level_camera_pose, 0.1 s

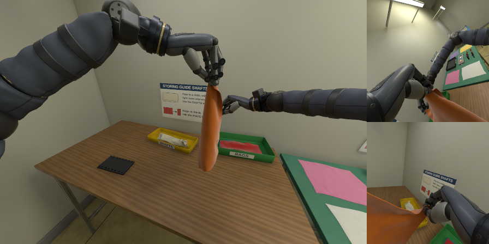R 174 214 539, -62 76 22, -26 -46 85, 0, tips 16 46 121, 22 57 125, 5 55 124, -13 52 122, -28 54 110. L 77 41 319, 52 84 17, -84 53 -4, 0, tips 10 -43 124, 20 -46 124, 4 -54 127, -13 -47 122, -28 -49 110. Base. Head 0 26. Camera 1399, 0 44 90, 100 0 0
R543554385438576522474454585000t500500500i500500500m500500500r500500500l500500500 L519510330552584517416553496000t500500500i500500500m500500500r500500500l500500500 B500500500 E500500

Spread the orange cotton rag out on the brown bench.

Rt501508497i499492497m500499500 Lt507482493i500508497m501508496
